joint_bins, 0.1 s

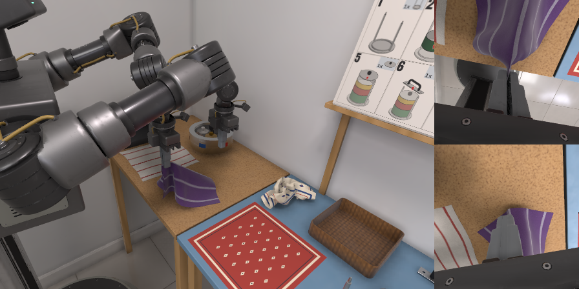R joints 110 -4 -117 64 -73 30 -26, 602 -35 957, 0 0 -100, 8 -100 0, 0. L joints 114 -8 -100 109 -70 18 32, 379 -52 958, 0 0 -100, 8 -100 0, 3. Torso joints 676. Base. Camera 123 -697 1418, 49 72 -49, 84 -55 5

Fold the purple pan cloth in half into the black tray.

130 127 125 129 131 131 129 0 129 128 129 128 128 129 128 12 128 128 128 128
